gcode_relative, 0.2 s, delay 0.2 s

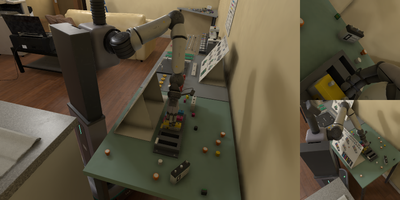R 120 -456 892, -3 0 -100, -84 -55 3, 23, tips 13 20 105, 19 56 105, 5 55 106, -9 36 47. Base. Camera -425 -857 1465, 58 60 -56, 73 -69 2

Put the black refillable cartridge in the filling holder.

G91 G1 X-35.8 Y-42.2 Z6.5 A0.0 B-0.3 C12.1 S40.6
M100 (ring) 0.5 -0.6 1.8
